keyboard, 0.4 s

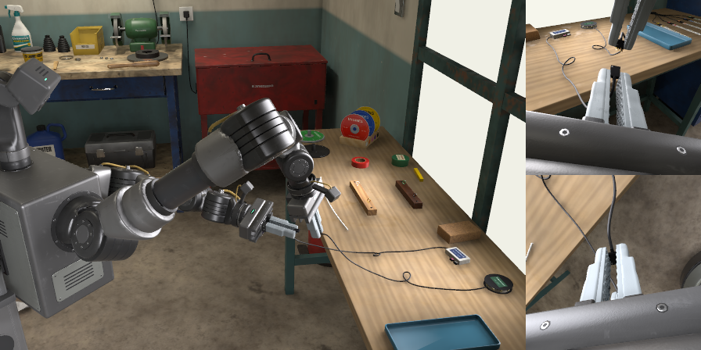R 125 674 1106, 28 95 13, -42 25 -87, 9. L 67 697 1143, 91 13 -38, -40 23 -89, 9. Camera 793, 0 43 90, 100 1 0

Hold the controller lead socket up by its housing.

R> d45 f18 s44 i6 e10 j1 x9 L> x9
